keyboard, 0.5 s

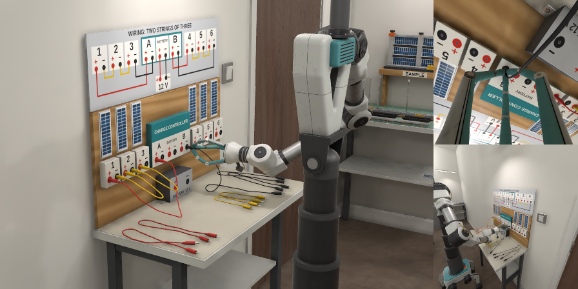R -80 665 2292, -86 4 51, -51 0 -86, 4, tips 0 -8 199, 8 4 199, -7 4 199. Base. Camera 1631, 0 27 96, 100 0 0

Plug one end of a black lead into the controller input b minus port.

> d14 r9 s7 k3 e2 l5 z8 thumb 0 -8 1 index 8 5 1 middle -9 5 2
